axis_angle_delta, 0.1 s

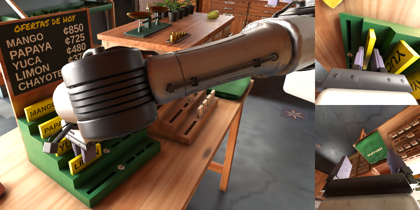R 359 -269 429, 0 0 -100, 0 100 0, 94. L 380 548 103, 1 -2 -100, 97 24 1, 22. Camera -179 747 573, 68 -54 -49, -62 -78 1

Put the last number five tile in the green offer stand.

right position: 0.0 0.0 0.0; rotation: -0.05 -0.01 -1.00 0.1
left position: 0.0 -0.1 1.2
